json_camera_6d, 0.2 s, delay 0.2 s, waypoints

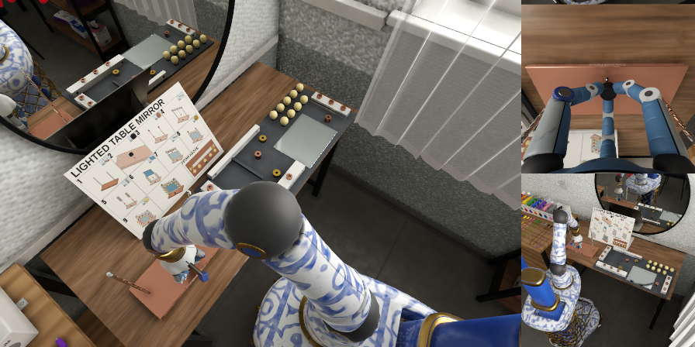R -208 260 819, -1 51 86, -92 34 -21, 18, tips 0 -15 145, 14 9 146, -16 10 146. Base. Camera 905, 0 -51 -86
{"arm": {"position": [-0.208, 0.260, 0.819], "rotation": [0.396, 0.791, -0.467, -0.918, 0.338, -0.206], "gripper": 0.018, "thumb": [0.000, -0.015, 0.145], "index": [0.014, 0.009, 0.146], "middle": [-0.016, 0.010, 0.146]}, "base": [0.000, 0.000, 0.000]}

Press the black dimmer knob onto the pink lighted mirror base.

{"arm": {"position": [-0.208, 0.265, 0.827], "rotation": [0.396, 0.791, -0.467, -0.918, 0.338, -0.207], "gripper": 0.030, "thumb": [0.000, 0.015, 0.125], "index": [-0.025, -0.012, 0.109], "middle": [0.023, -0.014, 0.108]}, "base": [0.000, 0.000, 0.000]}
